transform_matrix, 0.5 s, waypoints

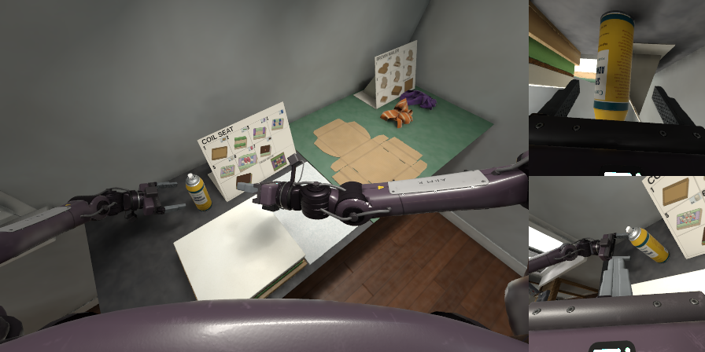R 441 61 340, 41 85 -34, 53 -52 -67, 0. L 534 330 138, 43 -75 -50, 87 50 0, 100. Base. Head 0 54. Camera 130 2 816, 59 0 -81, 0 -100 0
right matrix: 0.745 0.529 0.406 0.441 -0.089 -0.524 0.847 0.061 0.661 -0.667 -0.343 0.340; gripper: 0.000
left matrix: -0.246 0.867 0.434 0.534 0.432 0.498 -0.752 0.330 -0.868 0.003 -0.497 0.138; gripper: 0.100
base: 0.000 0.000 0.000
head: -0.001 0.936

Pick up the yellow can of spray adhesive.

right matrix: 0.746 0.524 0.411 0.441 -0.087 -0.535 0.840 0.061 0.660 -0.663 -0.353 0.340
left matrix: -0.244 0.866 0.435 0.532 0.436 0.499 -0.749 0.330 -0.866 0.007 -0.500 0.120
head: -0.008 0.936
